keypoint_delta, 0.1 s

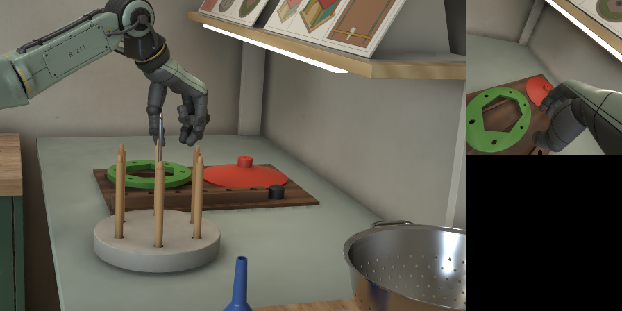R -97 316 1330, -1 100 -1, 76 1 65, 44, tips 19 25 149, 31 88 150, 8 88 150, -13 49 79. Base. Camera 436, 1 25 97, 100 -5 0

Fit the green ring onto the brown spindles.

R501518550496501501507500502t500500500r500500499 B500500500
